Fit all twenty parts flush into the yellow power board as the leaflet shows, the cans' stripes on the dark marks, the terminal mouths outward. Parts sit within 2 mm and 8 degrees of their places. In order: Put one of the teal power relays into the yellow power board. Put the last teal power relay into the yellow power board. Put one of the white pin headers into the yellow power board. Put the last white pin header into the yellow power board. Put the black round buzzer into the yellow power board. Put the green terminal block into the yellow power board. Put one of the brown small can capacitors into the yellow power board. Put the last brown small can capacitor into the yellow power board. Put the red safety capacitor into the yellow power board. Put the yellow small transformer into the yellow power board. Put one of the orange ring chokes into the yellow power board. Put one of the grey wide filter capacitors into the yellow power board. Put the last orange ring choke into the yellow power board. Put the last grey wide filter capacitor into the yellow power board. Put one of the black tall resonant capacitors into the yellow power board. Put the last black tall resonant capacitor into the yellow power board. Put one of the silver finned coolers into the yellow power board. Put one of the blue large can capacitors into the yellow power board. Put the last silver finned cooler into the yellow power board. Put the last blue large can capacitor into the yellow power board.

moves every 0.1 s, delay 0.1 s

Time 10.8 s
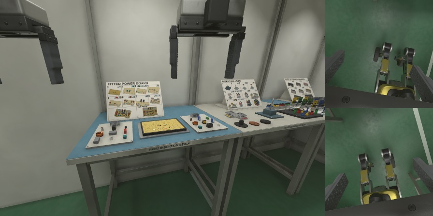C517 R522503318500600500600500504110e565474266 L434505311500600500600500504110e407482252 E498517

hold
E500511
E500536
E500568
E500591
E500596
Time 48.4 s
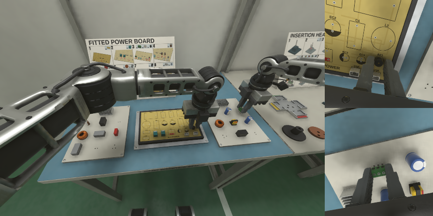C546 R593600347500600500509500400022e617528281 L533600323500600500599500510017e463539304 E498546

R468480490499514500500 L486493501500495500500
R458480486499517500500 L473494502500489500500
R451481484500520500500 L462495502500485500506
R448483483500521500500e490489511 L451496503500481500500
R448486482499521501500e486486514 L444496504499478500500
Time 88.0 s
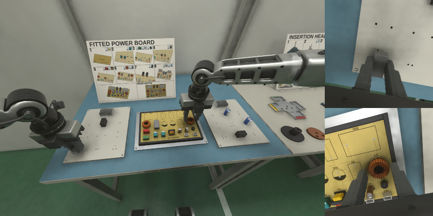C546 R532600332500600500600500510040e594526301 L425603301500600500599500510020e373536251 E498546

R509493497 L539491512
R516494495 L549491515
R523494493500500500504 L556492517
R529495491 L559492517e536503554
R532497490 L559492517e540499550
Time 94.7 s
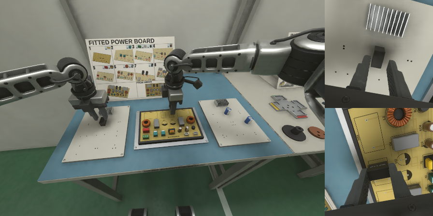C546 R511596342500600500510500401033e574525309 L436598331501600500599499510029e387538278 E498546

hold
hold
R500503500 L500503500
R500506500 L500507500
R500507500 L500510500
R500505500 L500510500
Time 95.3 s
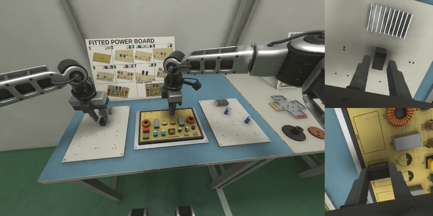C546 R511598342500600500510500401033e573526310 L436600331500600500599500510029e387539278 E498546

R500505500 L500507500
R500505500 L500504500500500500471
L500503500
hold
R500502500
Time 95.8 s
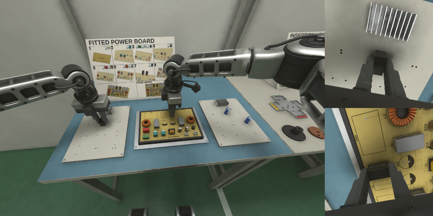C546 R511600342500600500510500401033e573528310 L436603331500600500599500510018e387540278 E498546

L501502500
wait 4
R500500500
hold
hold
hold
R500500501500500500510
R500500501500500500505
hold
hold
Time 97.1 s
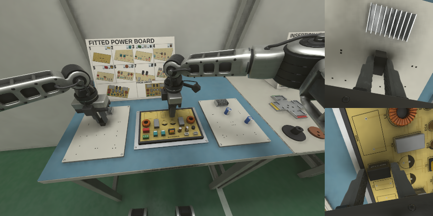C546 R511600342500600500510500401038e573528310 L436603331500600500599500510018e387540279 E498546

R500500500 L500500500
R500497499 L500494500
R500493499 L502489500
R500488500 L506486501
R502487501 L512487502
R507489502 L521487504
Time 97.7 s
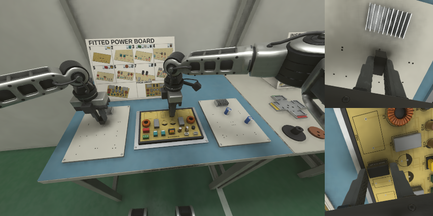C546 R511597342500600500510500401038e573526310 L437599331500600500599500510018e387539279 E498546

R514492504 L530488505
R524494508 L539489506
R535496511500500500508 L543490506
R545497513 L545492506
R550498515 L545494507
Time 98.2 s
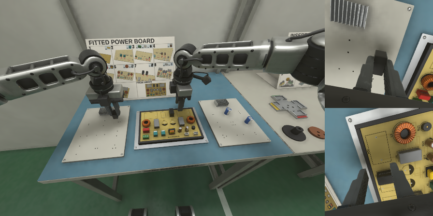C546 R521593345500600500510500401045e581524307 L454593334500600500599500510018e397538289 E498546

R551500516 L545496507
R551502515 L544497507
R551503515500500500500 L544499507
R551504516 L544502507
R551506516e516502489 L544504506
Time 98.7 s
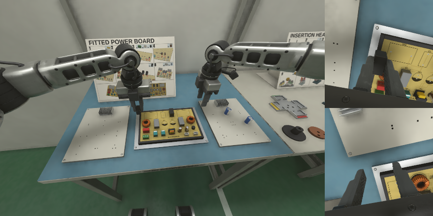C546 R549593353500600500510500401046e596526300 L478591338500600500599500510018e416538301 E498546

R549507515 L542506506
R542507513 L537507505
R533508510 L529509504
R522509507 L519510503
R513507504 L510509502
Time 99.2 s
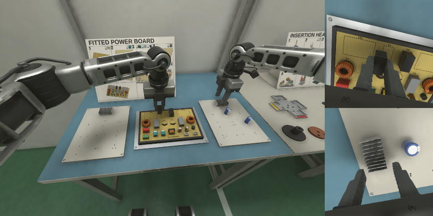C546 R572597360500600500510500401046e602528296 L499594340500600500599500510018e435539306 E498546

L504505501
R501501500
hold
hold
R500504500 L500503500
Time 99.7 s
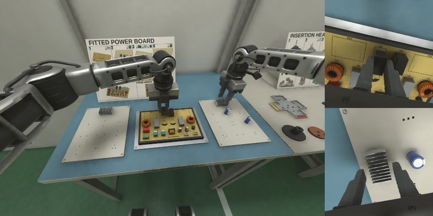C546 R576599361500600500510500401046e602529296 L502597341500600500599500510018e438540306 E498546

R500507500 L500506499
R500510501 L500507499
R500509501 L500505500
R500507500 L500505500
R500505500500500500460 L500505500
